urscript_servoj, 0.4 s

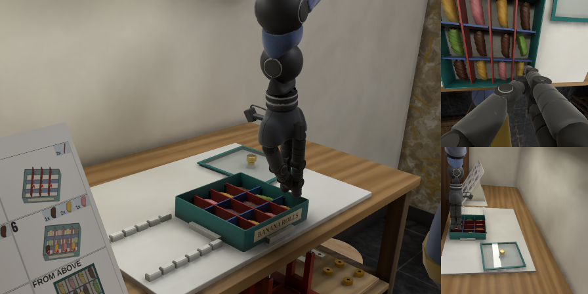R joints 110 20 -125 128 -67 0 -78, 552 -108 92, 1 -17 -98, 0 -98 17, 0, tips 0 25 174, 15 29 192, -15 29 192. Torso joints 662. Base. Camera -30 718 533, 63 -69 -34, -72 -69 5
servoj([1.9239, 0.3467, -2.1878, 2.2373, -1.1633, -0.0023, -1.3575])
rq_move(255)
set_thumb([0.000, 0.025, 0.174])
set_index([0.015, 0.029, 0.192])
set_middle([-0.015, 0.029, 0.192])
set_torso([0.662])
set_base([0.000, 0.000, 0.0000])

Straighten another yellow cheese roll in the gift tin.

servoj([1.9255, 0.3475, -2.1848, 2.2330, -1.1647, 0.0156, -1.3641])
set_thumb([0.000, 0.043, 0.156])
set_index([0.015, 0.015, 0.190])
set_middle([-0.015, 0.019, 0.191])
set_base([0.000, 0.000, -0.0001])
